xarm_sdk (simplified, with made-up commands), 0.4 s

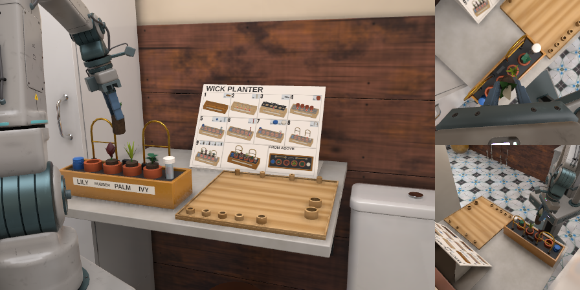R 436 284 234, 23 -9 -97, -32 -95 1, 32. Camera -190 -641 427, 72 65 -25, 67 -75 -2
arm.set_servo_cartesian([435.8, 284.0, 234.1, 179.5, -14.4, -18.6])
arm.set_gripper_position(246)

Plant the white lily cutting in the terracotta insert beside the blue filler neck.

arm.set_servo_cartesian([405.5, 367.4, 197.4, 179.9, -14.4, -22.3])
arm.set_gripper_position(172)
